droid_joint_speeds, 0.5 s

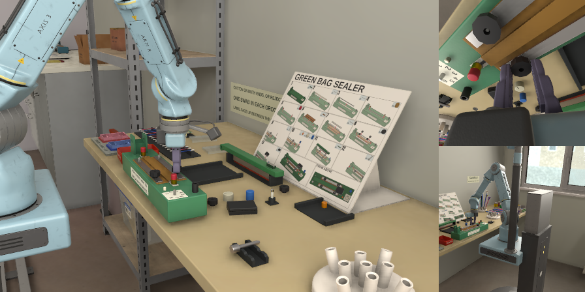R joints 37 31 35 129 -45 34 -137, 438 -63 83, 0 0 -100, 43 90 0, 23. Torso joints 457. Base. Camera 79 -977 417, 44 85 -28, 89 -46 0

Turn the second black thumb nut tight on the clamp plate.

[-0.39, -0.11, -0.45, 0.04, 0.47, -0.16, 1.52, 1.00, 0.000, 0.000, 0.000, 0.000]
